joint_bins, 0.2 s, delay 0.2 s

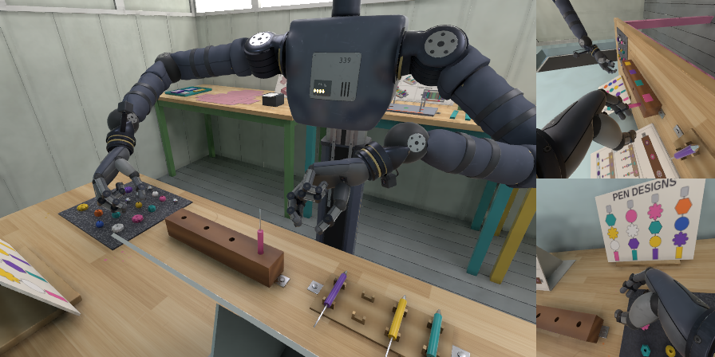R joints 59 80 -79 101 -70 22 -150, 540 -326 80, 9 74 -67, 97 -21 -10, 32, tips 15 23 124, 24 70 125, 6 70 125, -10 40 66, -21 39 60. L joints 34 50 -52 131 37 -41 -43, 487 73 107, 82 -12 -57, 12 99 -4, 28, tips 15 -25 124, 24 -68 126, 6 -68 125, -10 -39 64, -21 -39 57. Torso joints 709. Base. Camera 885 204 407, -79 -41 -46, -45 89 -3

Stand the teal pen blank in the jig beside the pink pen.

128 128 128 128 128 128 128 84 128 128 128 128 128 128 128 128 128 128 128 128 128 128 128 145 137 126 107 188 116 99 73 128 128 128 128 128 128 128 128 128 128 128 128 128 128 129 128 128 128 128
